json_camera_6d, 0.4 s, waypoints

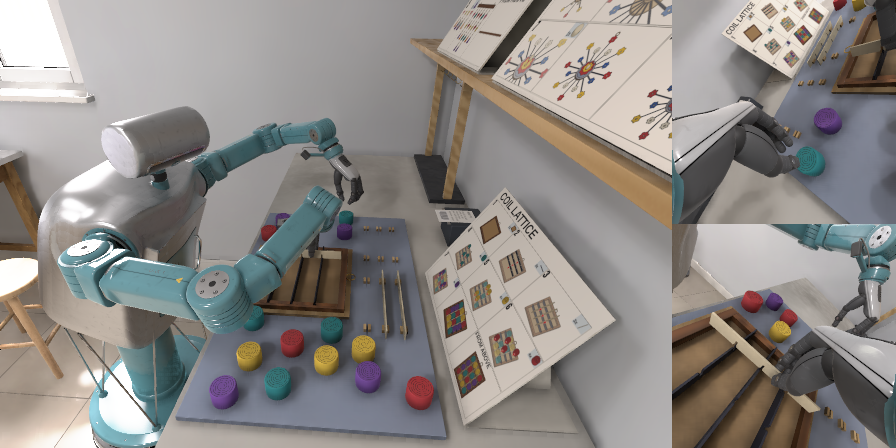R -65 72 965, -9 85 52, -3 -52 85, 0, tips 15 40 124, 21 54 125, 5 53 123. L 34 -80 1155, -1 86 51, -83 -29 47, 16, tips 15 -31 125, 21 -62 125, 4 -62 125. Base. Camera 616, 1 -86 -51
{"right": {"position": [-0.065, 0.072, 0.965], "rotation": [-0.995, -0.064, -0.070, -0.027, -0.519, 0.854], "gripper": 0.000, "thumb": [0.015, 0.040, 0.124], "index": [0.021, 0.054, 0.125], "middle": [0.005, 0.053, 0.123]}, "left": {"position": [0.034, -0.080, 1.155], "rotation": [-0.553, 0.420, -0.720, -0.833, -0.286, 0.473], "gripper": 0.016, "thumb": [0.015, -0.031, 0.125], "index": [0.021, -0.062, 0.125], "middle": [0.004, -0.062, 0.125]}, "base": [0.000, 0.000, 0.000]}

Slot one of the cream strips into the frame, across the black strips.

{"right": {"position": [-0.065, 0.087, 0.975], "rotation": [-0.995, -0.064, -0.070, -0.027, -0.520, 0.854], "gripper": 0.000, "thumb": [0.014, 0.046, 0.122], "index": [0.020, 0.051, 0.124], "middle": [0.005, 0.049, 0.121]}, "left": {"position": [0.034, -0.080, 1.155], "rotation": [-0.553, 0.420, -0.720, -0.833, -0.286, 0.473], "gripper": 0.016, "thumb": [0.015, -0.031, 0.125], "index": [0.021, -0.062, 0.125], "middle": [0.004, -0.062, 0.125]}, "base": [0.000, 0.000, 0.000]}
